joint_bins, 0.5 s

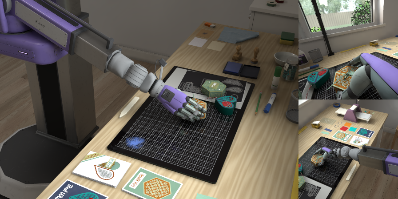R joints -83 74 125 53 -14 1, 69 779 56, -56 55 -62, 61 78 14, 76, tips 15 0 122, 21 92 122, 4 91 123, -13 88 120, -27 86 105. Torso joints 572. Camera 1092 1069 777, -76 -34 -55, -43 90 2

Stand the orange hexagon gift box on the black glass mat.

133 135 131 119 120 136 151 128 128 128 128 128 128 128 128 128 128 128 128 128 128 128 128
